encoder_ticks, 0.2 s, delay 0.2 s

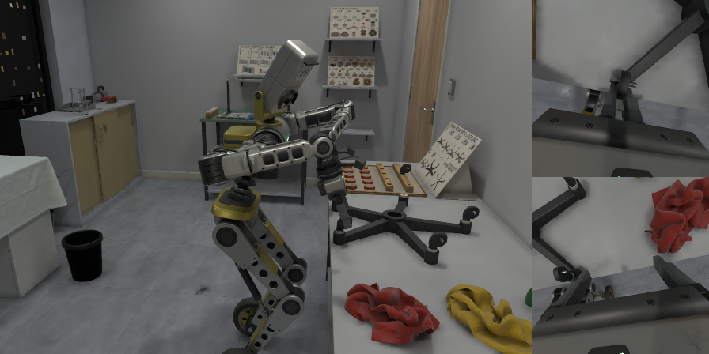R joints 81 111 -65 121 -83 81 11, 317 -470 183, 38 0 -93, 0 -100 0, 110. L joints 104 14 -100 126 -97 83 113, 310 6 90, 26 1 -97, 0 -100 -1, 13. Torso joints 314. Base. Camera 238 -1546 634, -13 94 -31, 99 14 0
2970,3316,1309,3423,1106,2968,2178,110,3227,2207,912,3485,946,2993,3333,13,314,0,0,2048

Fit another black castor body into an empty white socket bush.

2970,3316,1308,3423,1106,2968,2178,110,3218,2205,900,3487,927,2987,3340,0,314,0,0,2048
